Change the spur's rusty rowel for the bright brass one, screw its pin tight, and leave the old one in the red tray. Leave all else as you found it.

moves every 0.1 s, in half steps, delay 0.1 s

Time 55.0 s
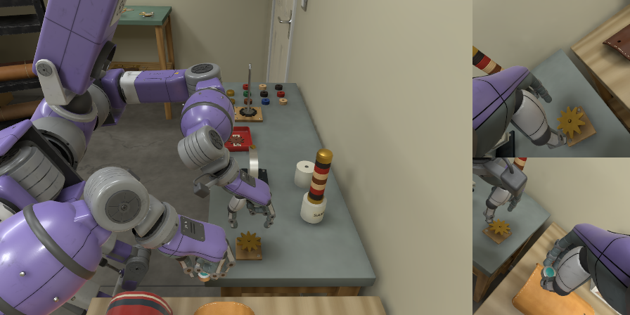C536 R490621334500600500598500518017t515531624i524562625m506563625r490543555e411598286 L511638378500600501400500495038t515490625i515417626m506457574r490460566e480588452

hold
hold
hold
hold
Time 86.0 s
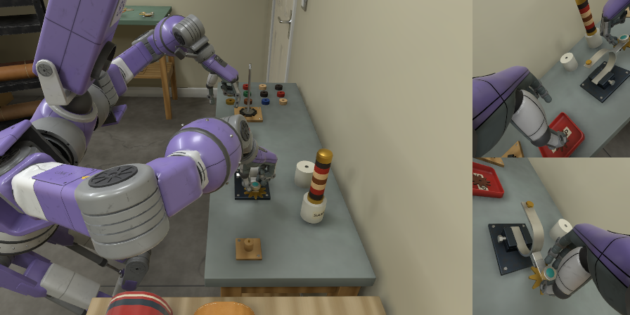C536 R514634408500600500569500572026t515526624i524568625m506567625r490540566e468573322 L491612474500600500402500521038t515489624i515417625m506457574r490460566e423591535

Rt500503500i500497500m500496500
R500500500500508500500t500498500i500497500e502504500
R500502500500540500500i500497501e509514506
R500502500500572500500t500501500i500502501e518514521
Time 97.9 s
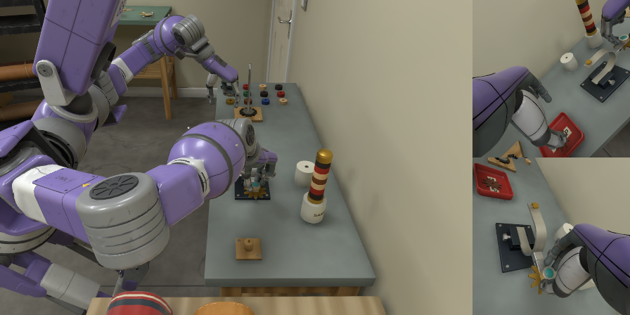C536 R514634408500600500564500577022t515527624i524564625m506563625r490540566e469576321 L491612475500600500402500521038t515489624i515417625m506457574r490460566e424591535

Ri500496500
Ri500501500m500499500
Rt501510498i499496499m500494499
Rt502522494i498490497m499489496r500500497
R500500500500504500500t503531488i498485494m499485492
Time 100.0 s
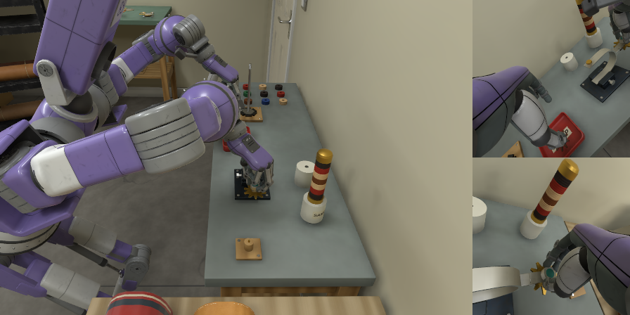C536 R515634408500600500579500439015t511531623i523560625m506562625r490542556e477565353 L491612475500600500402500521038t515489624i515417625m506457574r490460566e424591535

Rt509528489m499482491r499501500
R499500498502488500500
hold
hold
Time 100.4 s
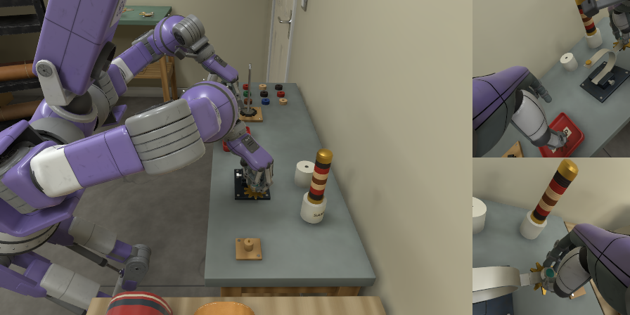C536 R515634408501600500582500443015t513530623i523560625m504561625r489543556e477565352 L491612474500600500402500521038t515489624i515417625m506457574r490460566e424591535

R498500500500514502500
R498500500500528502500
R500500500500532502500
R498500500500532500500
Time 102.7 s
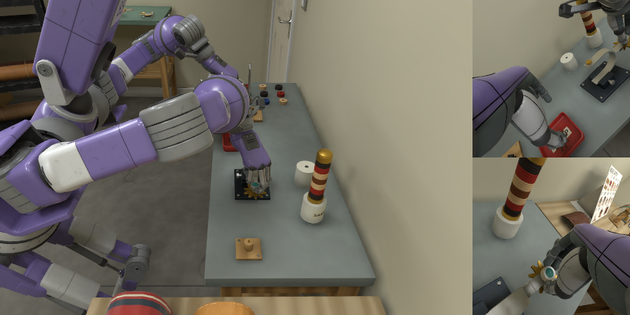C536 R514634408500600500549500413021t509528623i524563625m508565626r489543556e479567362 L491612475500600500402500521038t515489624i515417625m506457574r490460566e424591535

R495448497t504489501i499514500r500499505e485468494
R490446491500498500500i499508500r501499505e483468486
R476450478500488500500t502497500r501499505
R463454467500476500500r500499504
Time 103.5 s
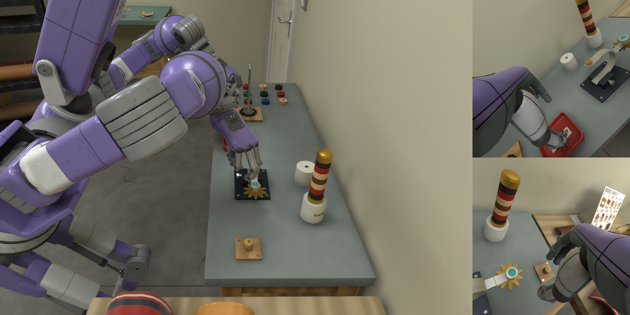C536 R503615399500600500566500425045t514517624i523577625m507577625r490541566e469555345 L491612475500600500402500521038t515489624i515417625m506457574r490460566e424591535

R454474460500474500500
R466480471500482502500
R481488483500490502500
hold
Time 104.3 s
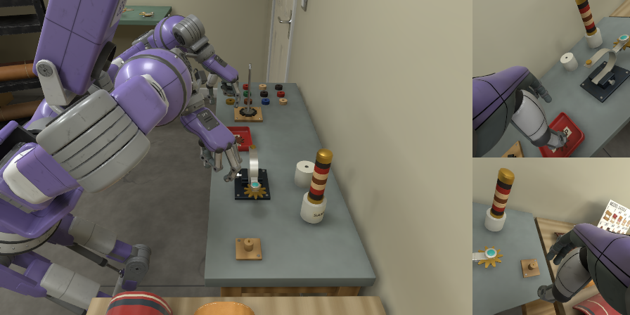C536 R493609389500600500580500440045t515517624i523577625m507577625r490541566e461554330 L491612475500600500402500521038t515489624i515417625m506457574r490460566e424591535

hold
hold
hold
hold
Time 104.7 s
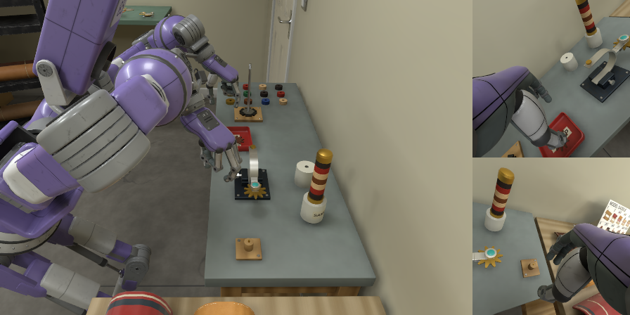C536 R493609389500600500580500440045t515517624i523577625m507577625r490541566e461554330 L491612475500600500402500521038t515489624i515417625m506457574r490460566e424591535

hold
hold
hold
hold
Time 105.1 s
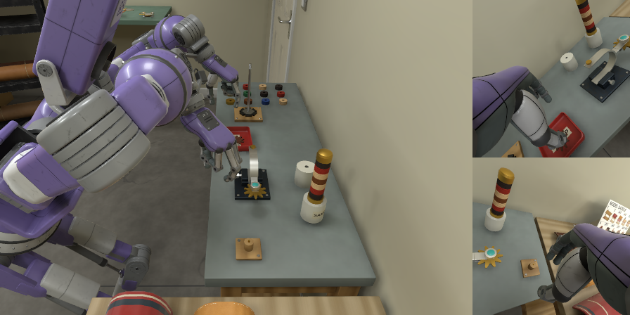C536 R493609389500600500580500440045t515517624i523577625m507577625r490541566e461554330 L491612475500600500402500521038t515489624i515417625m506457574r490460566e424591535

done
